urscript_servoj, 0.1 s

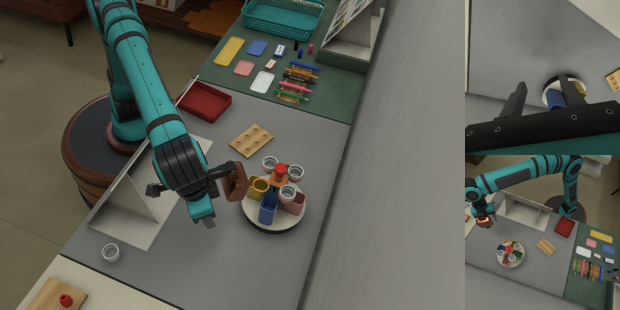R joints 30 19 77 13 86 -83, 758 -352 174, 8 21 -98, -79 61 7, 56. Base. Camera 1049 -690 932, -35 52 -78, 81 58 3
servoj([0.5301, 0.3268, 1.3480, 0.2200, 1.5016, -1.4524])
rq_move(125)
set_base([0.000, 0.000, 0.0000])

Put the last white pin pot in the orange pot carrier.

servoj([0.6320, 0.3362, 1.3759, 0.2483, 1.4967, -1.5981])
set_base([0.000, 0.000, -0.0002])
